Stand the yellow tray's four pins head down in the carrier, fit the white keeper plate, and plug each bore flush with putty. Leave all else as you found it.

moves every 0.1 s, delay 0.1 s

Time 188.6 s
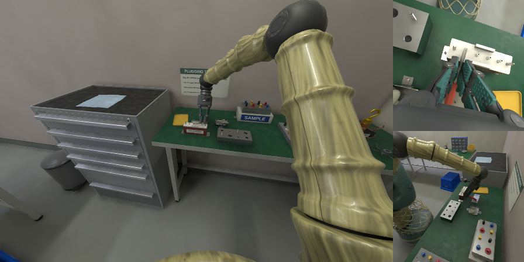C534 R511598423492590457402500517013e557497347

hold
hold
hold
R500499500
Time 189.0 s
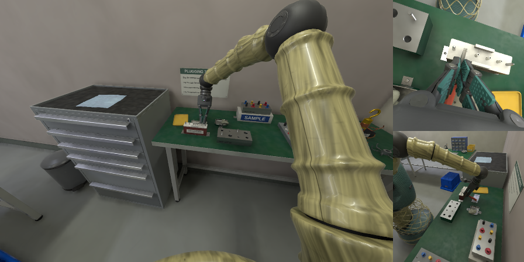C534 R510598423492590456402500517006e557497347

hold
hold
hold
hold
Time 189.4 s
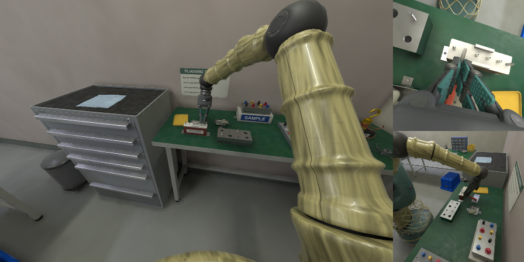C534 R510598423492590456402500517006e557497347

R500500500500500500510
R500500500500500500506
hold
hold
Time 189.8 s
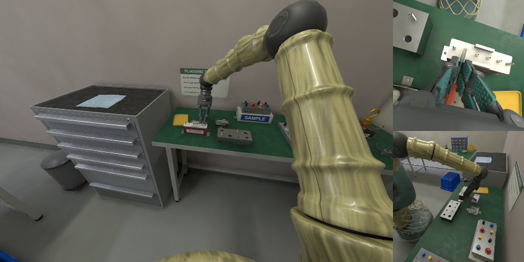C534 R511598423492590456402500517012e557497347

hold
hold
R499499500499500500500
R499499500497500500500
R500499501495500501500
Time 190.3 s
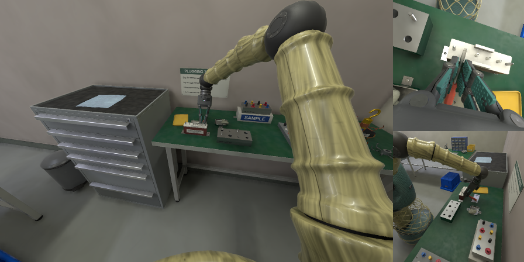C534 R510598423492589455402500517012e557498348

R500500502493500502500
R500499503492500502500
R500499502493500501500
R500499501495500501500
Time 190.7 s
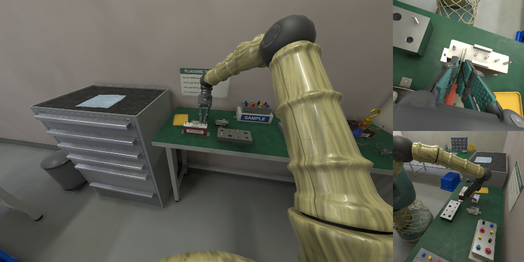C534 R511597424490584446402500517012e557502351

hold
hold
R499500500500500500488
hold
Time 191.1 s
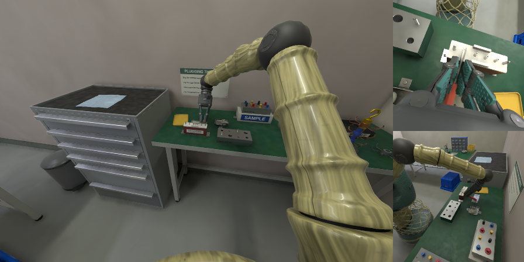C534 R511597424490582444402499517010e557505353

hold
hold
R500500499
hold
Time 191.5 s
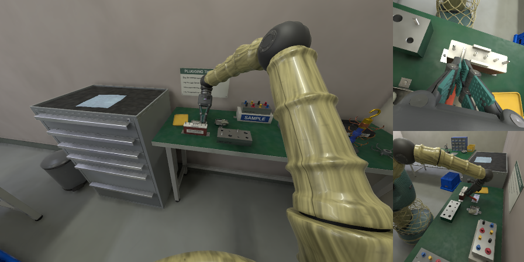C534 R511597424490582444402499517004e557505353

hold
hold
R500494500508500498500
R499489500516500496500
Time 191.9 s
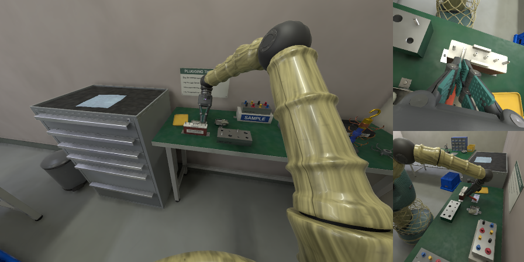C534 R511597424490584447402500517004e557502351

R497485498524499495500
R497485498529499495500
R498488498525499496500
R499491498518499497500
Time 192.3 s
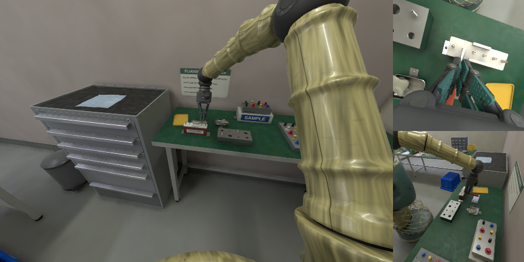C534 R510591424496598481401499516004e555484335

R499497500509500498500
R499499500
hold
hold
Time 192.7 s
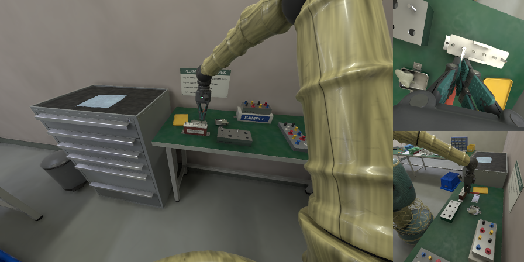C534 R509590423498599489401500516004e553480331

R500501499
R500504498
R500505499
R500505500501500500500
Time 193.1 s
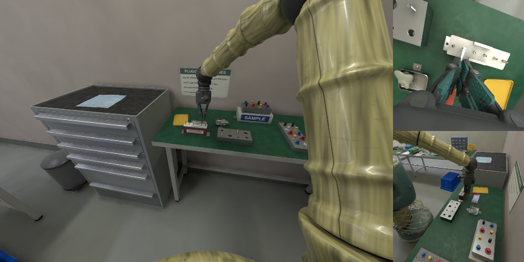C534 R509592423498599489401500516004e553481331

R500503500
hold
hold
hold
hold
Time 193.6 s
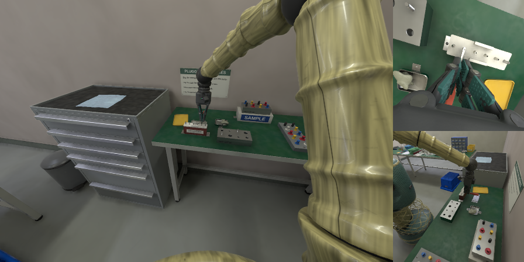C534 R510592423498599489401500516004e554481331

R502493501501500499500
R506486504503500499500
R517485512508500499500e509493492
R529490522512500498500e512493491
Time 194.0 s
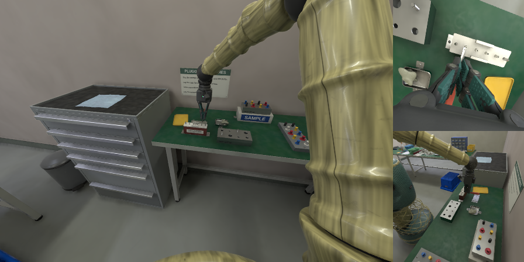C534 R513588426499600495401500516004e555478329

R539493529516500497500e511492489
R543493532519499496500
R545492532520500496500
R546494532521500496500
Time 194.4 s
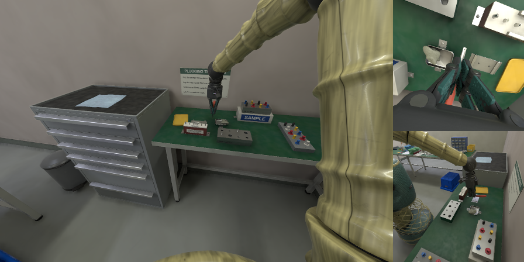C534 R531584440503598521401500516004e560475325

R541505528521500496500
R535514522521500496500
R523522513517500496500
R512526505512500497500
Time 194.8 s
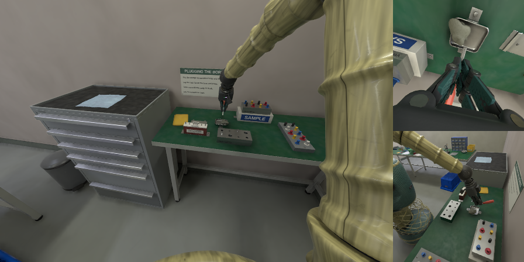C534 R546590450507588547401500515004e557474323

R504522501
R501516500502500499500
R500512500501500500500
R499510499
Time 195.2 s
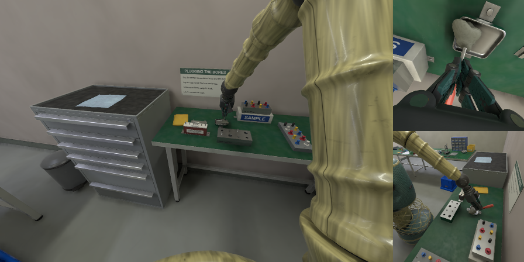C534 R547598450508585552401500515004e551476325

R499506499
R500501499
R500493499
R498483499498500500500
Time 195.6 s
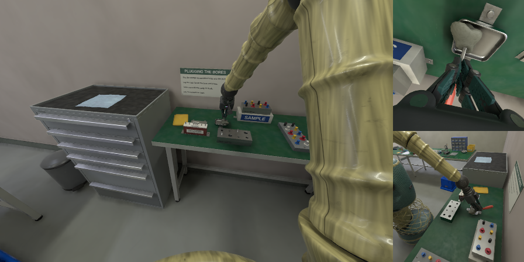C534 R547598450508585552401500515004e551476325

R492472498493500501500e522494493
R486466495488500502500e530496495
R476471489484500503500
R464479482482500503500
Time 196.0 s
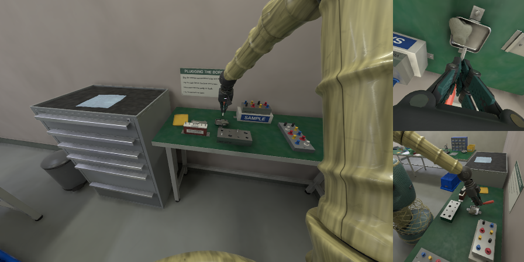C534 R541586447506592538401500516004e560474323

R455491475482500503500
R451501471483500503500
R451506470484500503500
R450507470483500503500
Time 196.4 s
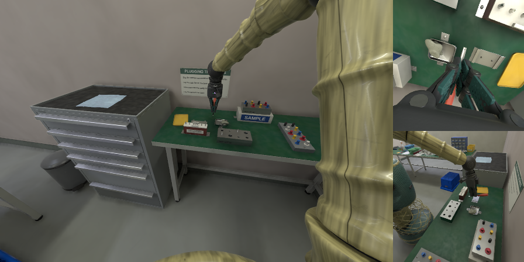C534 R521585435503599514401501516004e555475325

R454506472485500503500e490509512
R460506475487500503500
R474511483491500503500
R485515491495500502500
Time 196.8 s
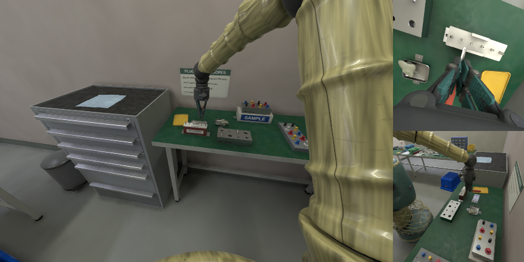C534 R505588425500600496401500515004e551479329

R493513496
R498508499
R500504499
R500502500
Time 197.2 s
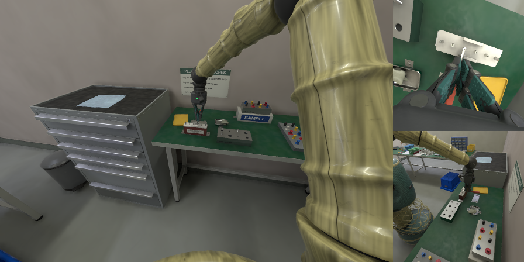C534 R504592424499600494401500515004e550480331

hold
hold
hold
R502493501
R507485504502500499500
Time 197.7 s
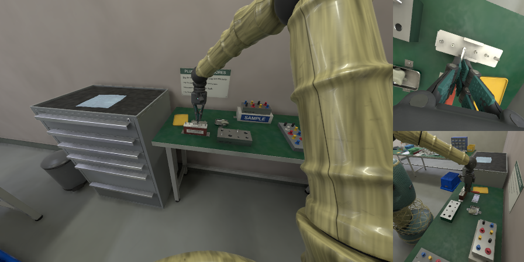C534 R504592424499600494401500515004e550480331

R521485511507500498500
R536490518512500498500
R546493524516500498500
R552493527518500497500e517489485
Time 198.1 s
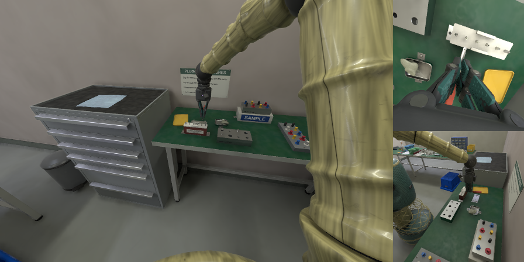C534 R515586430501600506401500515004e555476326

R554493527519500496500e516490486
R554496526519500496500
R550503524520500496500
R543512520520500496500
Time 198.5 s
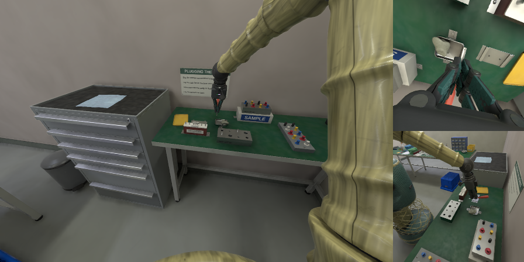C534 R538585442505594533401500515004e561473321

R529522512517501496500
R516527505513501497500
R507523501507500498500
R502517500
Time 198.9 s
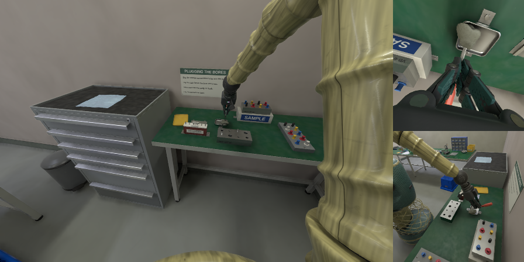C534 R549594447509585553401500516004e553473322

R500513499
R499511499
R499506499
R500502500
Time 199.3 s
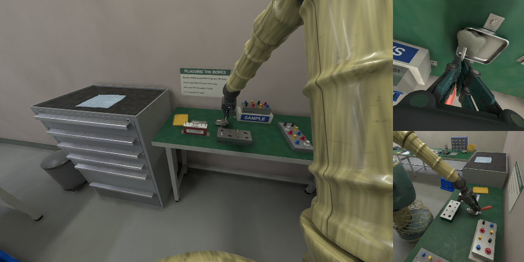C534 R549599447509584553401501516004e551475324

R499493500
R497482499499500501500
R491470498493500501500
R483465496487500502500e532497495
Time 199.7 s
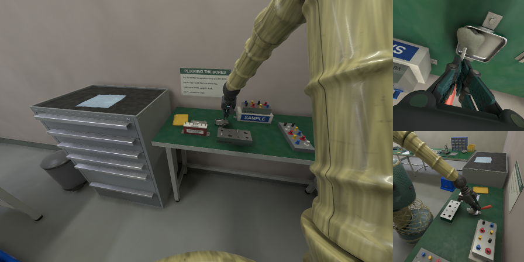C534 R549594447508585552401500516004e555473321

R469472491483500503500
R457482484482500504500
R448493479483500503500
R444501476484500503500
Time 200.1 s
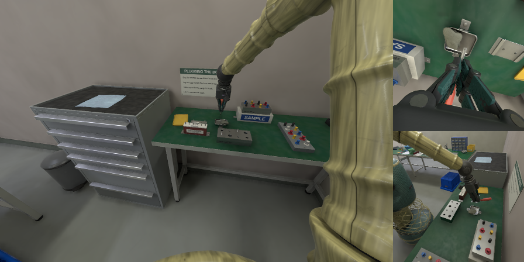C534 R534583441505595530401500516004e558473322

R443506476484500503500
R443506476484500503500e483511514
R446506476485500503500
R453506478487500503500
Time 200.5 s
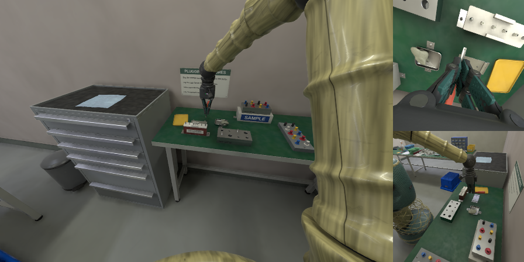C534 R510585431502600507401501516004e550477327

R467511484491500502500
R481515491495500501500
R492513496
R497509499499500501500
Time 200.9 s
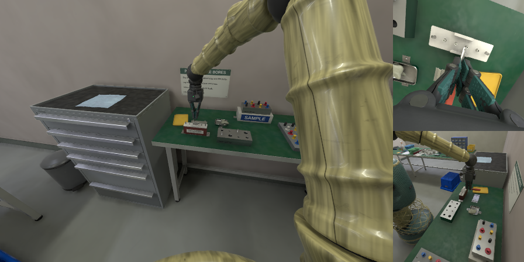C534 R498590425500600496401501516004e545481331

hold
R500502500
hold
hold
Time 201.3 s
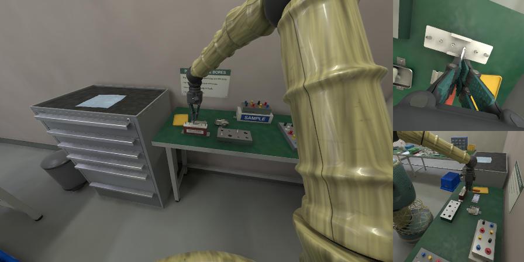C534 R498592425499600495401500516004e546481332

hold
R501493500
R504486502502500499500
R517485508506500499500
R531491515510500498500
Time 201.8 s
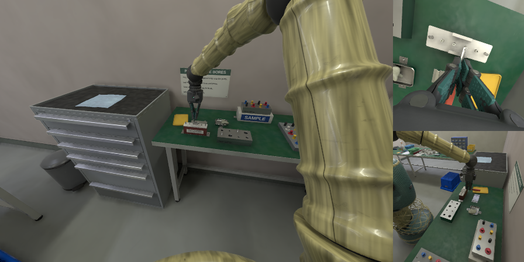C534 R499588426500600497401500516004e547479329

R542495520513500498500e518490489
R547494523515500497500
R550493523516500497500
R549494523516500497500
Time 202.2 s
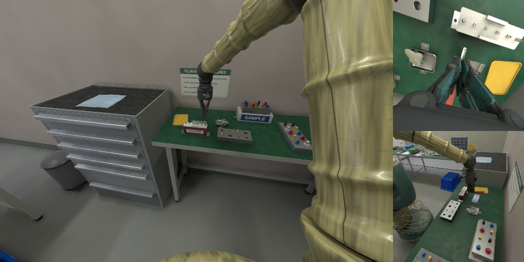C534 R518585435502599517401500516004e555475324

R549496523516500497500
R548499522516500496500
R541510516517500496500
R531521511517500497500
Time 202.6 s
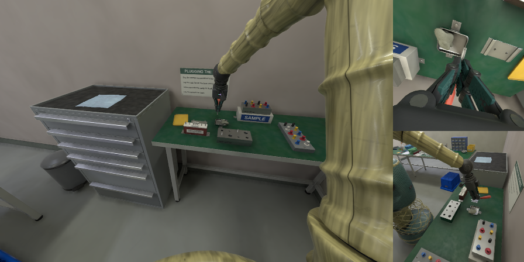C534 R539585445506592539401500516004e557472321

R519525506513500497500
R510524502508500498500
R504519500
R501513500
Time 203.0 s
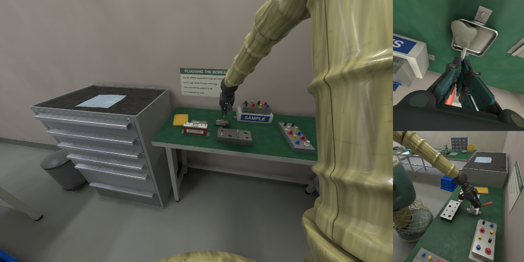C534 R546595448508584554401500515004e550474323

R500510499
R499509499
R499506499
R500502500
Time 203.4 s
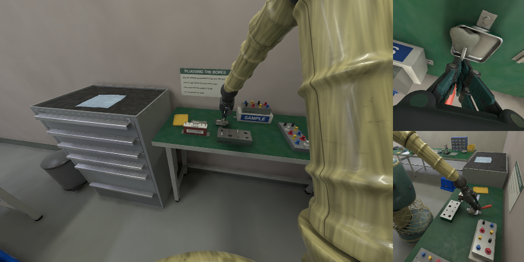C534 R546599448508584554401500516004e548475324

R500493500
R498484500499500500500e509494493
R492474499495500501500e521494492
R486469497490500502500e528495494
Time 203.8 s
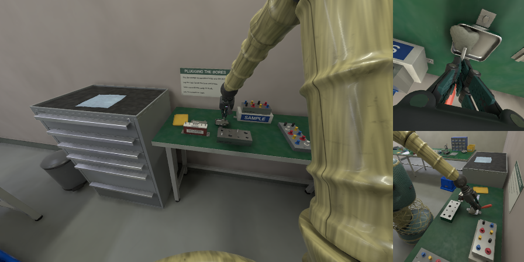C534 R546595448508585552401500516004e552473322

R476469494486500502500e524498498
R466475489484500503500e514502503
R456487485484500503500e499505507
R450498481485500503500e489507509
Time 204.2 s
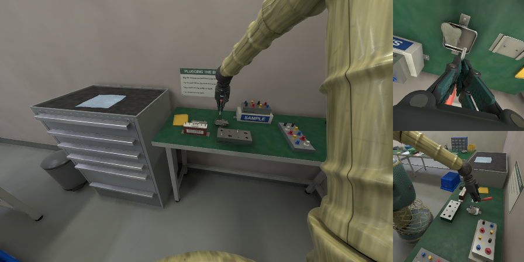C534 R534583444506594534401500516004e558473323

R448504480486500502500e484508510
R447505479487500502500
R447506478487500503500
R448506479487500503500
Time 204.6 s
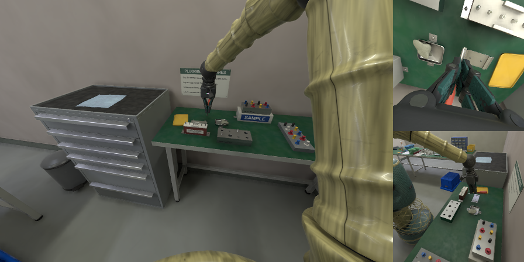C534 R512585435503599514401501516004e549477326

R453505481488500503500
R461506483489500502500
R475510489493500502500
R487514494497500501500
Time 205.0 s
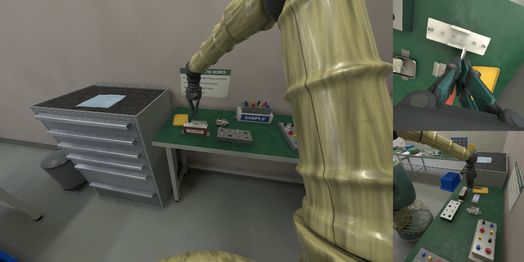C534 R494587427500600498401501516004e543481331

R495512498
R498508499
hold
R501502500500500500500
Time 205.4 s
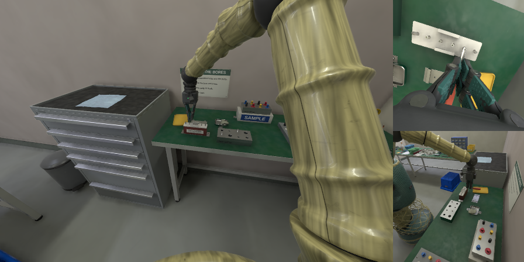C534 R492592426500600496401500516004e541482332

hold
hold
hold
R504494501
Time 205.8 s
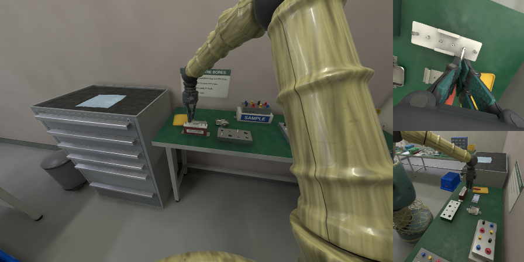C534 R492592426499600496401500516004e542482333

R508487502
R512486503e512496498
R513491504
R509496504
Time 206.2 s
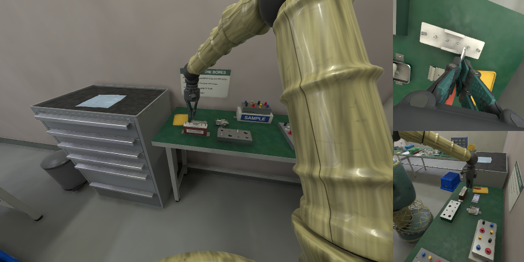C534 R496587427500600496401500516004e546481332

hold
hold
hold
R500491500500495500500
